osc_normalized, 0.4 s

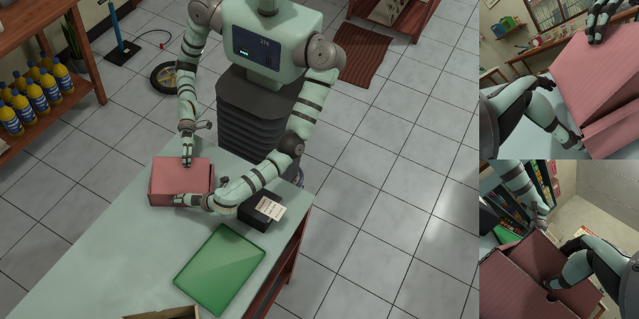R 455 -42 913, 60 36 -72, 62 36 70, 45, tips 12 9 104, 18 67 105, 3 67 105. L 549 31 853, -27 -34 -90, -53 83 -15, 81, tips 12 19 98, 17 -98 99, 3 -98 100. Base. Camera 1151 578 2180, -51 -30 -80, -53 85 2

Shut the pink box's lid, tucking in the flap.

[-0.041, -0.027, -0.006, -0.060, 0.096, 0.000, -0.14, 0.000, -0.020, -0.001, 0.000, 0.017, 0.001, 0.000, 0.010, 0.001, 0.000, 0.000, 0.000, 0.000, 0.000, 0.000, -1.00, 0.008, 0.006, 0.006, 0.000, 0.000, 0.000, 0.000, 0.000, 0.000, 0.000, 0.000, 0.000]
